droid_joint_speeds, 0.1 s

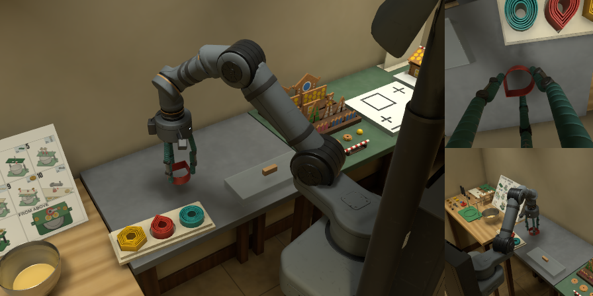R joints 11 -28 38 87 -17 64 -20, 614 87 84, 0 0 -100, -32 95 0, 68. Torso joints 723. Base. Camera -233 677 944, 59 -53 -61, -68 -73 -2

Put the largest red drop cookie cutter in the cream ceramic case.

[-0.15, -0.41, -0.21, 0.40, 0.08, -0.24, -0.47, 0.48, 0.001, 0.000, 0.000, 0.00]
